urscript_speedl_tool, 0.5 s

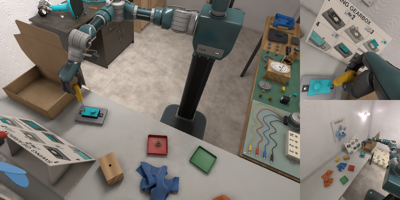R -308 648 603, 3 100 0, -59 2 -81, 21, tips 16 27 124, 24 63 126, 6 63 125, -10 43 56, -22 42 51. Base. Camera 1645, 4 76 65, 100 -5 0

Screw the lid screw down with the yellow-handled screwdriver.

speedl(in_tool([-0.006, -0.005, 0.013, -0.06, -0.04, 0.01]), a=5)
rq_move(240)
set_thumb([0.000, 0.000, 0.000])
set_index([0.000, 0.000, 0.000])
set_middle([0.000, 0.000, 0.000])
set_ring([0.000, 0.000, 0.000])
set_little([0.000, 0.000, 0.000])
set_base([0.000, 0.000, 0.000])
